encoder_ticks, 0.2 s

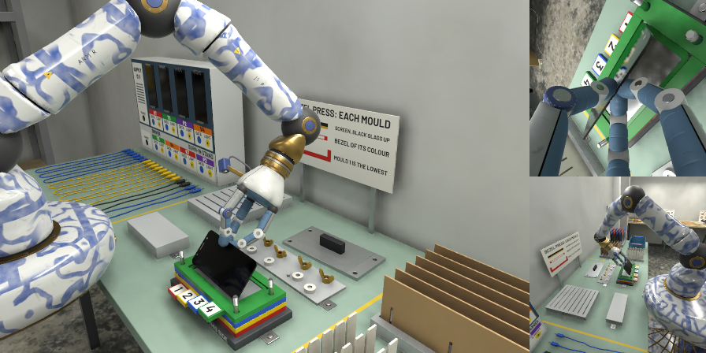R joints 7 50 -14 89 -6 83 -21, 387 -163 110, -69 -6 -72, 72 4 -70, 0, tips 0 -9 146, 5 4 146, -6 4 146. Torso joints 574. Base. Camera 96 -732 473, 51 78 -35, 83 -55 -2
2124,2618,1887,3059,1974,2989,1812,0,0,-9,146,5,4,146,-6,4,146,574,0,0,2048

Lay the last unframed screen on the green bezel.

2125,2622,1888,3065,1974,2979,1813,8,0,7,138,-12,-8,132,12,-7,132,574,0,0,2048
